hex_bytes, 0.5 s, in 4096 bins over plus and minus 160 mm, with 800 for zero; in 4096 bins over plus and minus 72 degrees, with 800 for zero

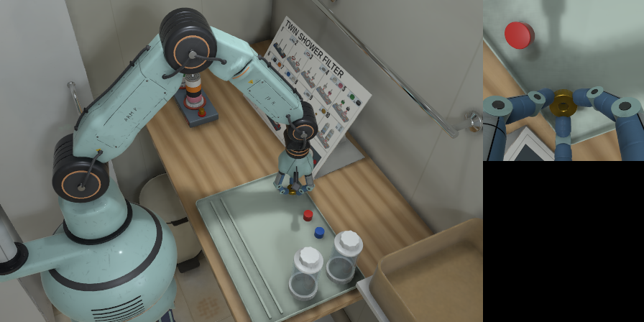R 148 1056 839, 1 100 0, -83 1 56, 24, tips 0 -20 146, 16 10 146, -18 10 146. Base. Camera 1950, 1 75 66, 100 -1 0

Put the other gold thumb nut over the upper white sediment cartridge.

654D475DB7F97F6660EFA8008008008127F380B80881880E800800800
